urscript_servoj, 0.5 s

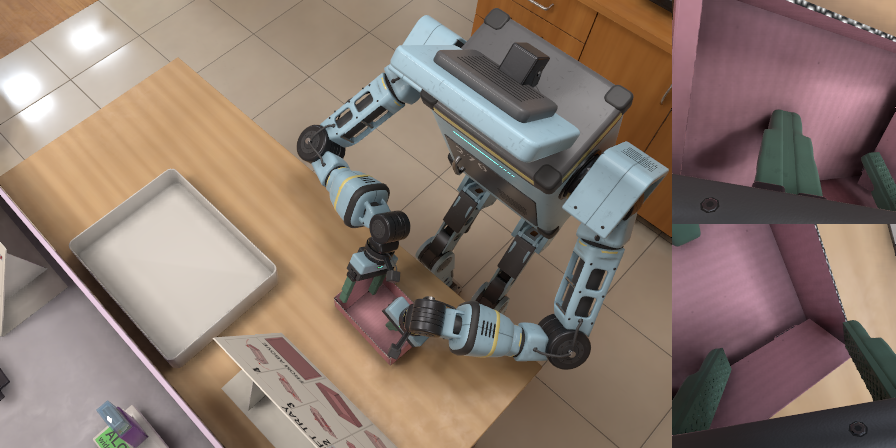R joints 72 26 -75 118 -155 94 0, 463 -61 52, 52 5 -85, 84 -21 50, 84. L joints 58 22 -49 102 -125 86 55, 454 43 15, 4 -42 -91, 1 -91 42, 0. Torso joints 443. Base. Camera 916 399 1519, -32 -38 -87, -72 69 -3
servoj([1.2523, 0.4521, -1.3021, 2.0519, -2.7054, 1.6320, -0.0026]) # right
rq_move(60) # right
servoj([1.0047, 0.3874, -0.8518, 1.7793, -2.1819, 1.5050, 0.9651]) # left
rq_move(255) # left
set_torso([0.443])
set_base([0.000, 0.000, 0.0000])

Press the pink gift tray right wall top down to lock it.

servoj([1.3545, 0.4076, -1.4649, 1.9949, -2.7353, 1.6773, 0.0662]) # right
servoj([0.9973, 0.3801, -0.8658, 1.7548, -2.1987, 1.4886, 0.9530]) # left
